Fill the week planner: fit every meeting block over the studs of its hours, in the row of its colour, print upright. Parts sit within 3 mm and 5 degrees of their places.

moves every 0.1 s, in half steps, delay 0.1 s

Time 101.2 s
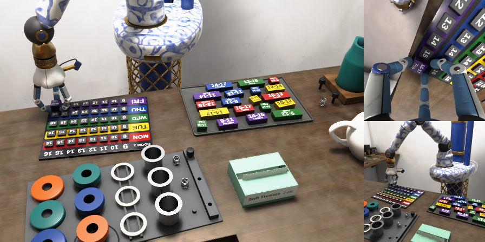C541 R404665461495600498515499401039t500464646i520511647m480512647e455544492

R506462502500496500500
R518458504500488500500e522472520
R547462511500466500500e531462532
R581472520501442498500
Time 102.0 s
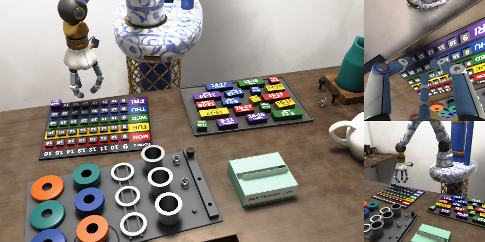C541 R428654466496600496567499426039t500464646i520511647m480512647e466529507

R627498533504410498500
R625500532504410498500
R624500533503410500500e535486530
R624500533503412500500
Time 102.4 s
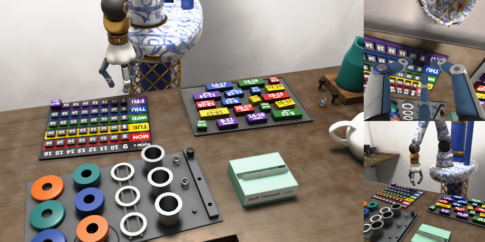C541 R460654474499600496600501496039t500464646i520511647m480512647e472523516

R625500534503412500500
R623500535503412500500
R624498536503412500500
R627500536503410500500
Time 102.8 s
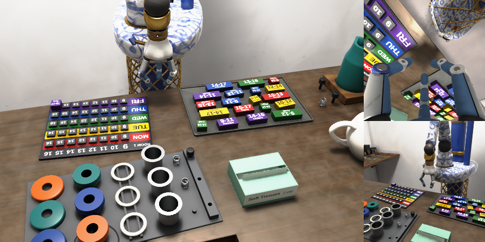C541 R488654481500600498579501561039t500464646i520511647m480512647e481521521

R624504536501410498500
R624508536501412498500e547512501
R615514534500418500500
R607520532500424500500
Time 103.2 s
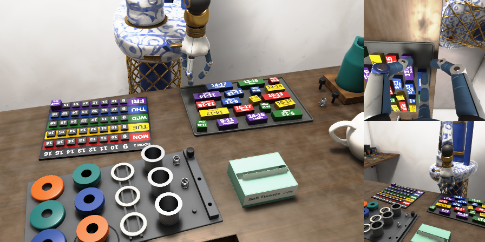C541 R516655488500600499522501598039t500464646i520511647m480512647e490522523

R584524525501440498500
R560524517501458498500
R534518509498476499500
R512512504498492499500
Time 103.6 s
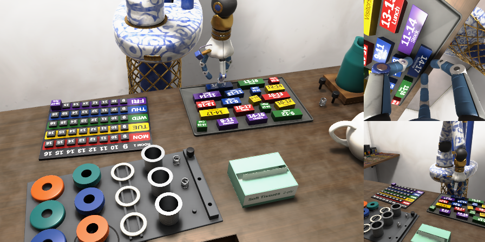C541 R533660493499600499480501598039t500464646i520511647m480512647e500527520

R503508502501498498500
hold
hold
R500500500
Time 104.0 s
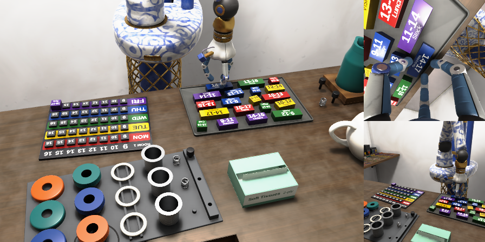C541 R534662493500600499478501597039t500464646i520511647m480512647e502529519

hold
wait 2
R500508500
R501516498
R501520498
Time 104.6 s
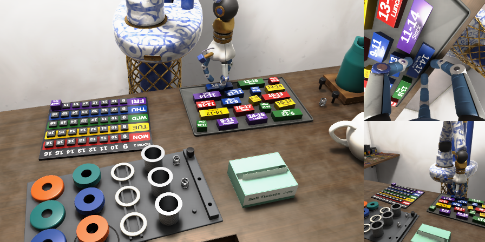C541 R534663493500600499478501598039t500464646i520511647m480512647e502529518

R498520499
R498514499
R500508500
hold
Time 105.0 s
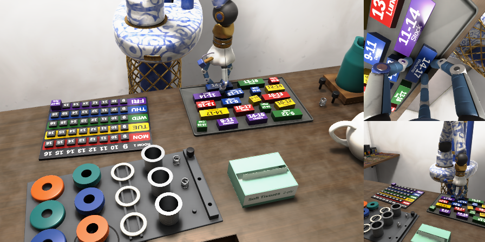C541 R534667493500600499478501598039t500464646i520511647m481512646e505531516

R498506499m498499500
Rm497499501
Rm496500501
R499500502i499501500m497502502
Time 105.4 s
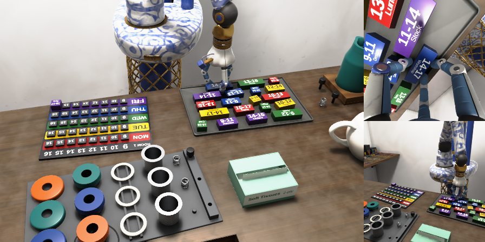C541 R534667493500600499478501598038t500464646i520511646m480510646e505532515

Ri499502500m498503502
Rt500504500i495500500m504502501
Ri493499500m508502501
Ri493499501m510503501
Rt500503500i494497500m511503499
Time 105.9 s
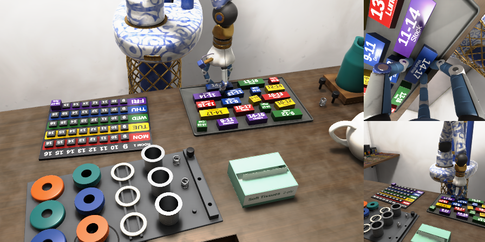C541 R534667493500600499478501598033t500466646i516511647m482509647e505532516

Rt500505500i497497500
Rt500506500i502496500m503503498
Rt500507499i506496498m494503499
Ri510496499m492500499
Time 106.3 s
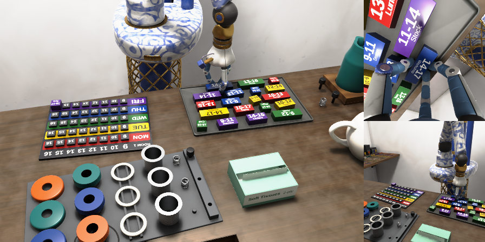C541 R534667493500600499478501598025t500467647i512510647m491510647e505532516

Rt500506498i510496499m490496500
hold
hold
hold
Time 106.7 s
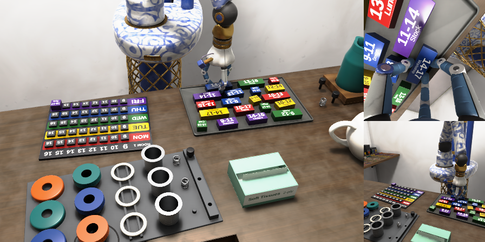C541 R534667493500600499478501598032t500469647i521509647m485511645e505532516

hold
R500488500
R498476499
R495464494500504500500
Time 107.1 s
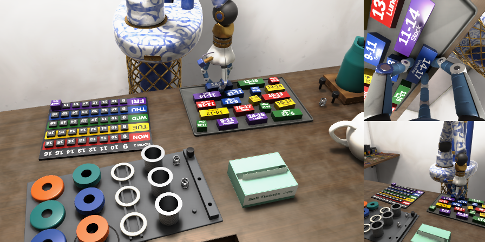C541 R534666493500600499478501598034t500468647i522509647m483510645e504531516

R488454483500512500500
R463454456500534500500
R433460427500558500500
R410468410500578500500e462488493
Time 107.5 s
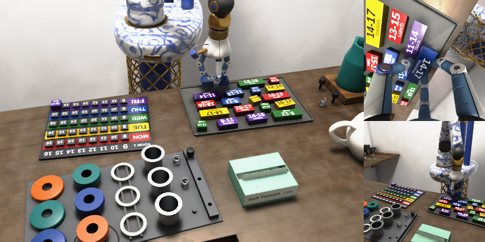C541 R527656486500600499497501600035t500468647i522509647m483510645e497526519

R397474404499588502500
R392484408499590502500
R388492416499592502500
R388496426499592502500
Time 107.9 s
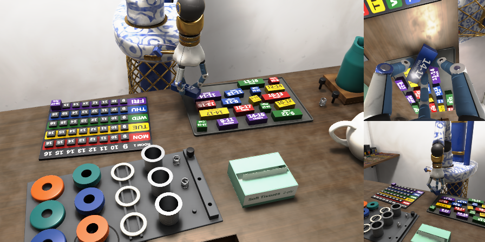C541 R504651466499600499560501580035t500468647i522509647m483510645e489525516

R386498434499592502500
R386500441499590502500e483518469
R384500450500590503500e485520468
R381500461500592503500e479518468
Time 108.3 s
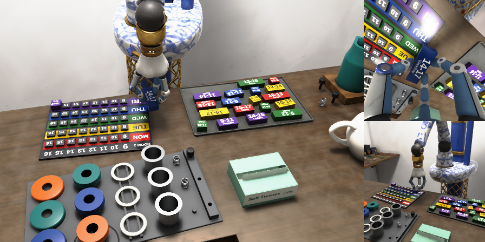C541 R478651453499600500598501521035t500468647i522509647m483510645e483528509

R381500468499592502500e476518469
R380500478499590502500e475520470
R379502487499590502500e471522469
R377506495499590502500e466526469
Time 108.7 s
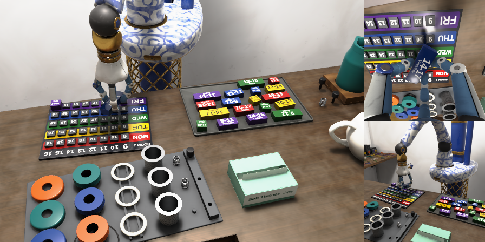C541 R454651448499600501591502460035t500468647i522509647m483510645e477533502

R376512502499590502500e465528467
R383520510499584502500
R391526516499578502500
R415526518500562500500
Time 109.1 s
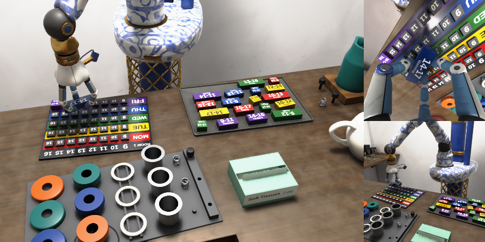C541 R424655449500600502538502407035t500468647i522509647m483510645e469539494

R439522516500542500500
R464518510500524503500
R485514503500510503500
R497506500
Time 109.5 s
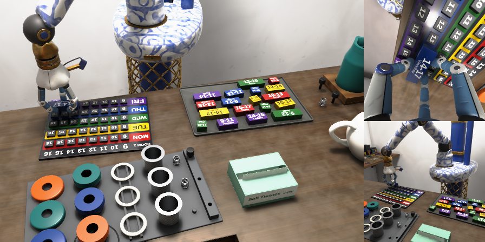C541 R413659452500600502510502401035t500468647i522509647m483510645e461545490

R500502500500500500500
hold
R500502500
hold
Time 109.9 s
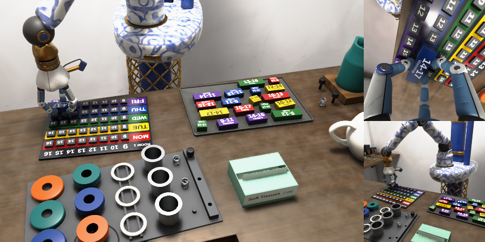C541 R412660452500600502509502400035t500468647i522509647m483510645e461545490

hold
hold
R503506500499498502500
R504512501499496504500
R502512501
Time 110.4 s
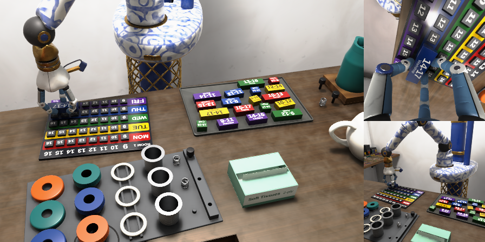C541 R412661452500600502510502400035t500468647i522509647m483510645e461546490

R500512500
R500510500
R500508500
R500508500
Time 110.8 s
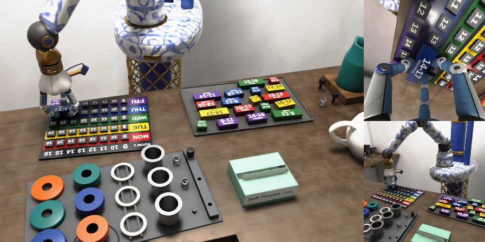C541 R413664452498600502511502401035t500468647i522509647m483510645e461547489

R500508500
R500506500
hold
hold
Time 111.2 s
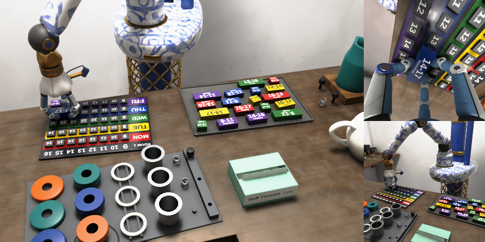C541 R413665452498600502511502401035t500468647i522509647m483510645e461548488

hold
Rt500494500i495504500m497502500
Rt500490500i493506500m496502500
Rt500488500i491507500m495503500
Rt500497500i498501500m498501500
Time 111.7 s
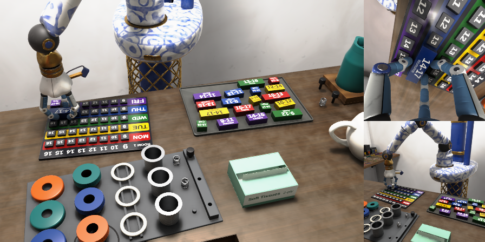C541 R413666452498600502511502401040t500462647i517514647m480512645e461548488

Rt500502500i503497500m501499500
Rt500506500i507495499
Rt500507500i504497500m502499500
Rt500503500m501499501
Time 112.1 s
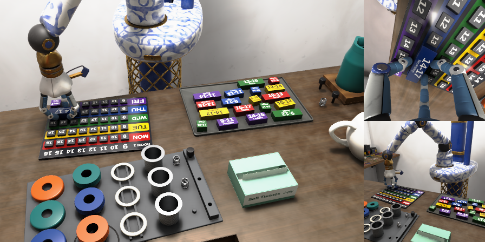C541 R413666452498600502511502401038t500464647i520511646m480512645e461548488

Rt500499500i499501500
Rt500497500i499501500
Rt500498500
hold
R500498500
R500486500
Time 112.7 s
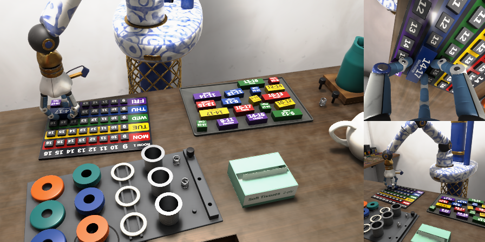C541 R413666452498600502511502401039t500464647i520511647m480511646e461548488

R502472501
R507462501
R518458496e525480514
R549464493e542478518
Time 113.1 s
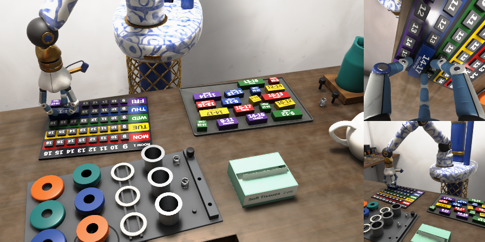C541 R413660452498600502511502401038t500464647i520512647m480511646e462545490

R584472490501502498500e555476520
R608482488e565480520
R625494486500502500500e571486520
R631500485500502500500e571492520
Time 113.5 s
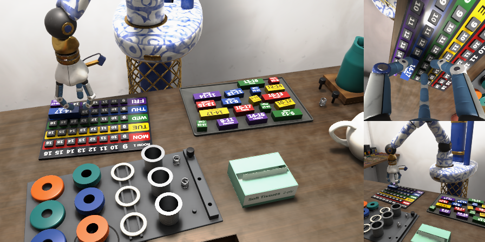C541 R430654450498600502510502401038t500464647i520512647m480511646e474540494

R629500484501502498500e569498518
R629500484e566502519
R631500485501502498500e564506519
R631500485e561510520
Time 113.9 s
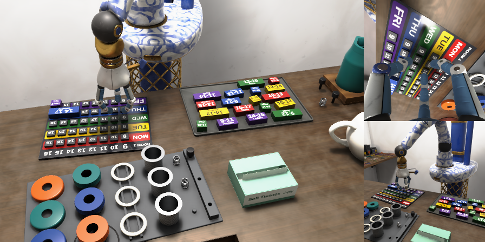C541 R459654445498600502509503400038t500464647i520512647m480511646e490539498

R629500484500502497500e559514518
R631504485
R628508486
R621514485500502500500
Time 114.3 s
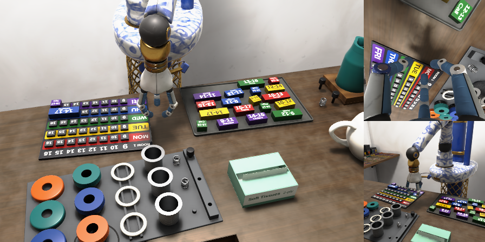C541 R488654441499600503507503400038t500464647i520512647m480511646e504542502

R611520488
R589524490500502497500
R562522492
R534518496
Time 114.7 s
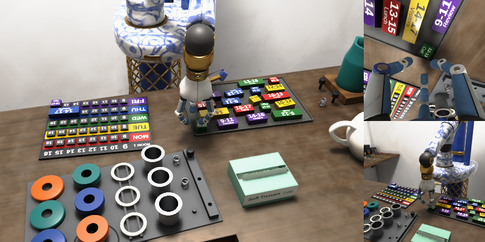C541 R513658438499600503506503400038t500464647i520512647m480511646e514549503

R514514498
hold
R498502499
R497502500
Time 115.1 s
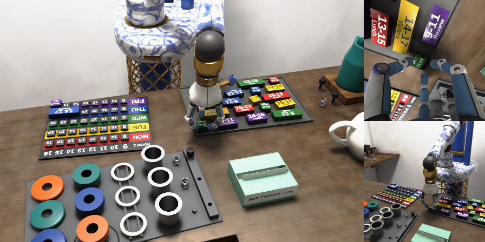C541 R518661437499600503505503400038t500464647i520512647m480511646e516552502

hold
R500500500
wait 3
Rt500497500i493496500m506497500
hold
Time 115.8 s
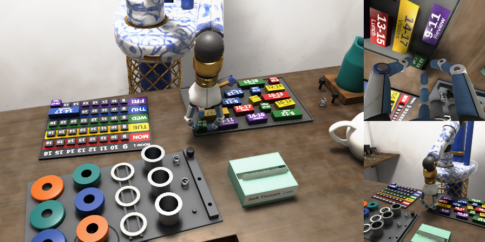C541 R517662437500600503506503400038t500464647i520512647m480511646e516552502

hold
hold
hold
hold
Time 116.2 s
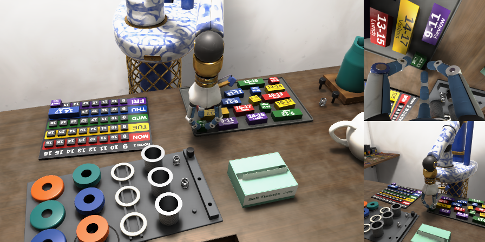C541 R517662437500600503506503400031t500461647i513508646m486508646e516552502

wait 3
R500506500
R500514500
R502518501e508514496
R502516501
R500512500
